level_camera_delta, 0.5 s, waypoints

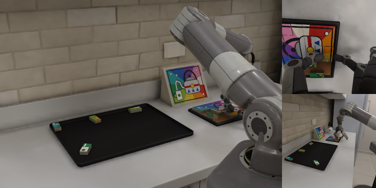R 391 534 1287, 2 100 -2, 49 -3 -87, 26, tips 0 -26 158, 30 123 158, 0 24 160, -30 123 158. Base. Camera 562, 0 33 94, 100 1 0

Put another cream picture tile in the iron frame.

R473476487499477501501t500499500i500501500m500500500r500501499 B500500500
